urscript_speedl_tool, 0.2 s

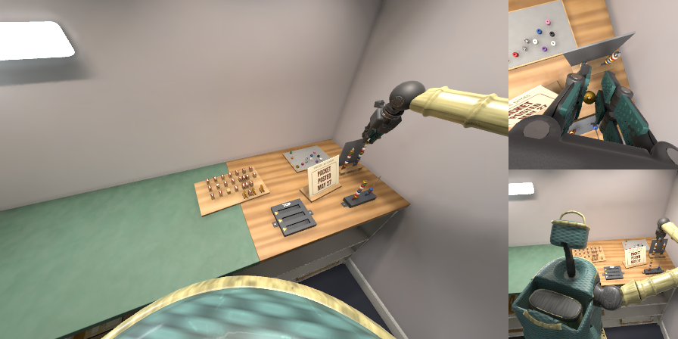R 510 408 652, 9 91 40, 97 0 -24, 18. Base. Camera 669, 0 68 73, 100 0 0

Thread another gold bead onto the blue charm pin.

speedl(in_tool([-0.202, 0.112, -0.031, 0.11, 0.00, -0.28]), a=5)
rq_move(218)
set_base([0.000, 0.000, 0.00])
